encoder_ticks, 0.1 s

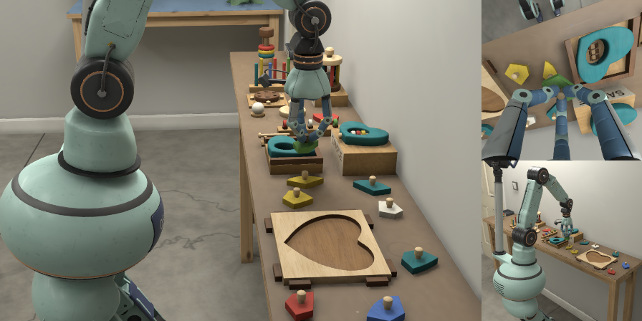R joints -4 9 121 0 42 -39, 381 31 104, 1 1 -100, 73 68 1, 7, tips 0 -13 145, 8 5 145, -10 6 145. Torso joints 275. Base. Camera 163 -1259 613, 6 92 -40, 100 -7 -1
2001,2154,3423,2051,2521,1603,7,0,-13,145,8,5,145,-10,6,145,275,0,0,2048

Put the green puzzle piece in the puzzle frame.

2098,2160,3413,2062,2527,1735,16,0,9,132,-17,-10,124,16,-11,123,275,0,0,2048
